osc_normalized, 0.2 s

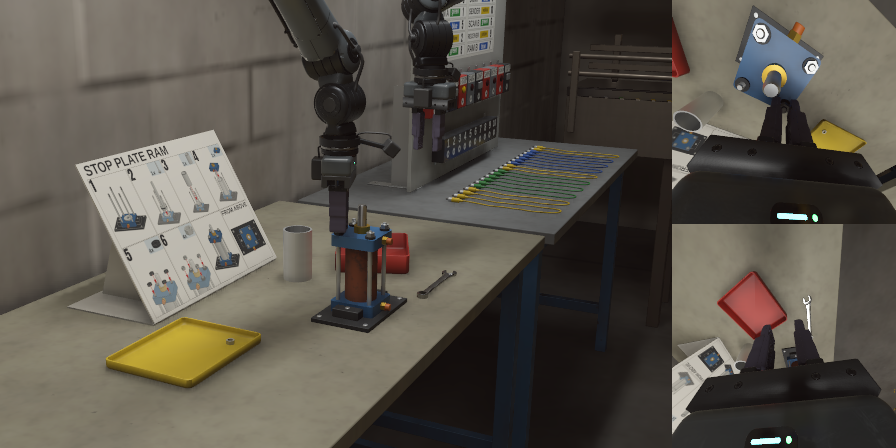R 304 -312 255, 0 0 -100, -100 1 0, 30. L 334 28 166, 0 0 -100, -33 95 0, 12. Base. Camera -311 1336 564, 43 -86 -26, -89 -45 1

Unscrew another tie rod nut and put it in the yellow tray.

[0.000, 0.000, 0.000, 0.000, 0.000, 0.000, 0.36, 0.000, 0.000, 0.000, 0.001, -0.002, 0.700, 0.82, 0.000, 0.000, 0.000]
